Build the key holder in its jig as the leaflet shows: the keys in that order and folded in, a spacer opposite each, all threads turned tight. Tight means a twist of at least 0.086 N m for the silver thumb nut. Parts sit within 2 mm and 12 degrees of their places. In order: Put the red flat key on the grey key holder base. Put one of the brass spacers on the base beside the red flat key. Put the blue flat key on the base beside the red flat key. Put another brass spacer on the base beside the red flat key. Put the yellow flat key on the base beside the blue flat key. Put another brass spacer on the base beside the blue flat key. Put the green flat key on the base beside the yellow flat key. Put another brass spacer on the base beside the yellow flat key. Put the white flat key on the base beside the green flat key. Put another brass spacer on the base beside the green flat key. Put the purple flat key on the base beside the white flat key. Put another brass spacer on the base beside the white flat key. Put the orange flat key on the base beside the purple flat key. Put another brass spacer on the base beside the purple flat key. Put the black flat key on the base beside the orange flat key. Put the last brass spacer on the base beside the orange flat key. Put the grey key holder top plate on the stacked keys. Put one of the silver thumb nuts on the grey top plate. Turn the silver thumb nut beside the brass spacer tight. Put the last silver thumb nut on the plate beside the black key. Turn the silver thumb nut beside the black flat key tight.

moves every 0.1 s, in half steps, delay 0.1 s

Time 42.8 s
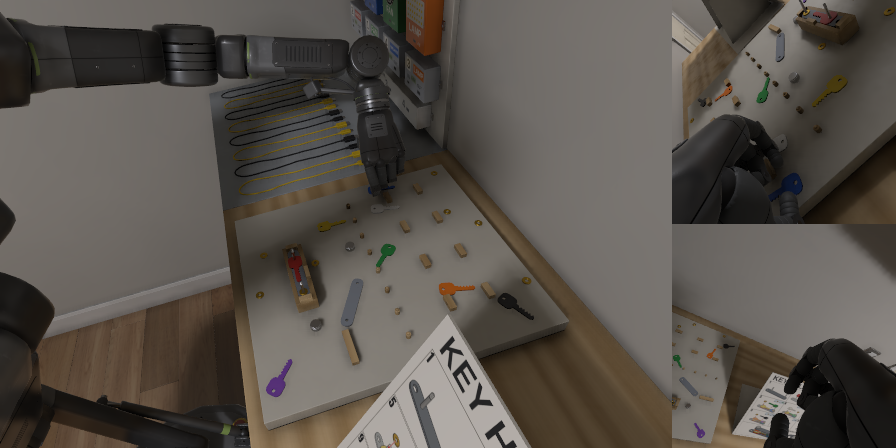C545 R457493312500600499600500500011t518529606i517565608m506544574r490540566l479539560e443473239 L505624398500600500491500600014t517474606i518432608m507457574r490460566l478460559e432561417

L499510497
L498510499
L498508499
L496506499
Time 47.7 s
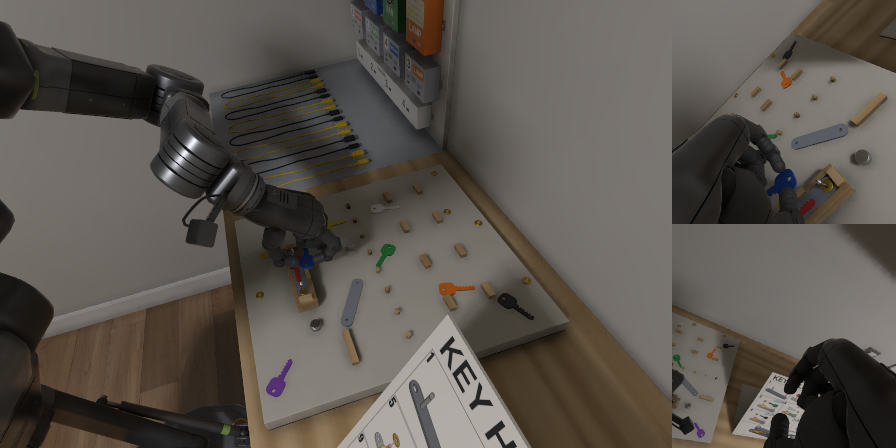C545 R457492312500600500600500500011t518529606i517565608m506544574r490540566l479539560e443473239 L476613343500600499401500485008t518470607i518437609m507455563r490458556l478458551e422581410

Lt499495497i501508495r500499499
hold
hold
hold
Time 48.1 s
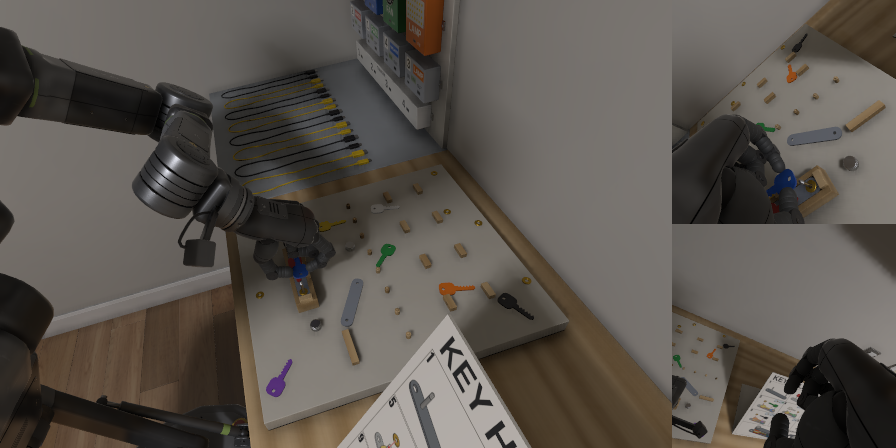C545 R457492313500600499600500500011t518529606i517565608m506544574r490540566l479539560e443472240 L475613341500600500402500479008t518470607i518437608m507455563r490457556l478458551e423583408

L498500493
L497502490500502500500
L496506488
L496508492500502500500
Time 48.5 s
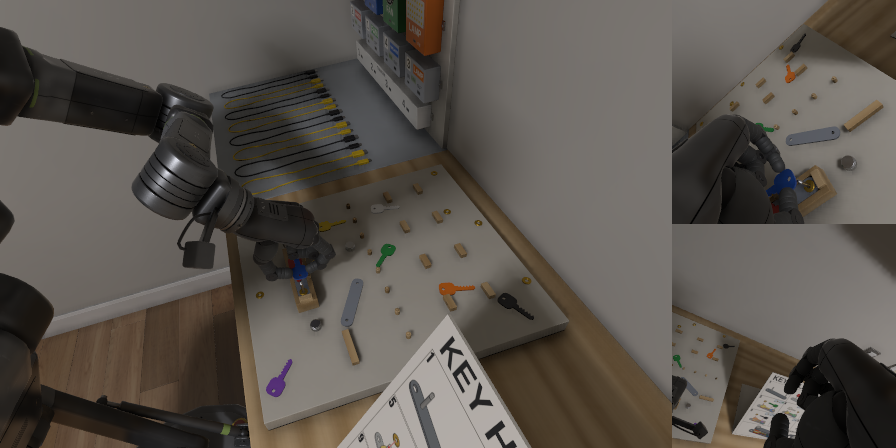C545 R457492312500600499600500500011t518529606i517565608m506544574r490540566l479539560e443472239 L475614340500600500402500480008t518470607i518437608m507455563r490457556l478458551e423583407

L498508495
L499506497
L499504497
L499502497
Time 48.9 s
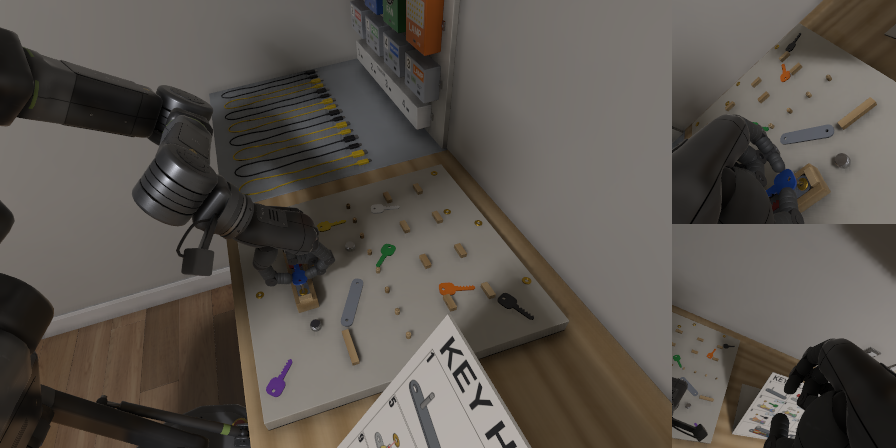C545 R457492313500600499600500500011t518529606i517565608m506544574r490540566l479539560e443472239 L475615340500600500402500480008t518470607i518437608m507455563r490457556l478458551e423584407

L499502497502500501500
L501502498509500503500
L501502498518500504500
L499500496521500505500
